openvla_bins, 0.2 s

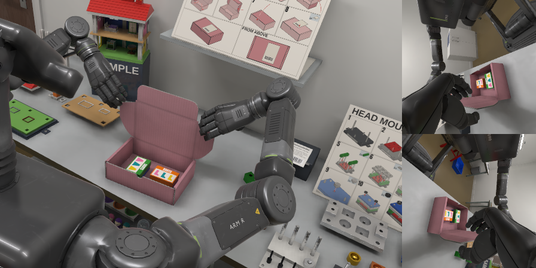R 40 -1 1042, -43 30 85, -84 22 -50, 42, tips 15 18 124, 21 75 125, 4 75 125, -13 76 122, -27 78 109. L -258 -106 1122, 49 63 60, -21 -59 78, 42, tips 15 -18 125, 21 -75 125, 4 -76 125, -12 -76 122, -27 -78 109. Base. Camera 793, 13 -81 -58

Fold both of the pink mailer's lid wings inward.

128 128 128 128 128 128 112 128 128 128 128 128 128 128 128 128 128 128 128 128 128 128 129 128 129 128 128 128 112 128 128 128 128 128 128 128 128 128 128 128 128 128 128 128 128 128 128
